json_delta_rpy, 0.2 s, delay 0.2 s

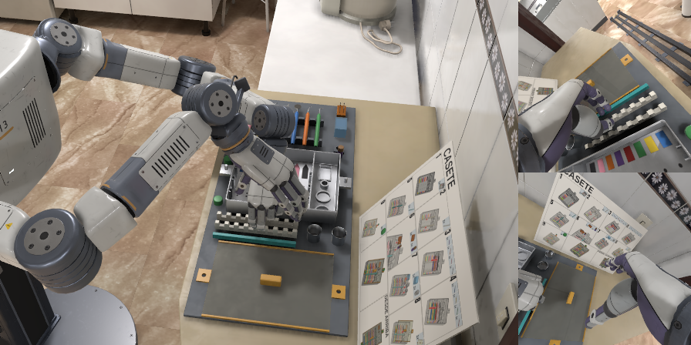R 624 33 268, 0 0 -100, 100 0 0, 96, tips 15 -12 123, 21 106 124, 4 106 125, -13 107 122, -28 104 102. L 563 152 56, 0 0 -100, -21 98 0, 13, tips 15 -33 125, 21 -61 125, 4 -61 125, -9 -33 68, -19 -35 61. Base. Camera 840 -688 1078, -22 67 -71, 94 33 2

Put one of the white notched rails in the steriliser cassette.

{"left": {"position": {"x": -0.3, "y": -0.3, "z": -1.4}}}
